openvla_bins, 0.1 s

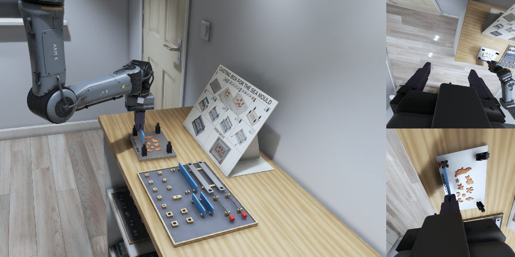R -195 -8 1286, -7 90 44, 94 -9 34, 3. L -216 -612 1455, -8 89 44, 40 43 -81, 94. Base. Camera 665, 8 -89 -44

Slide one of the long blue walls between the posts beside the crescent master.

127 131 130 128 128 128 0 128 128 128 128 128 128 255 128 128 128
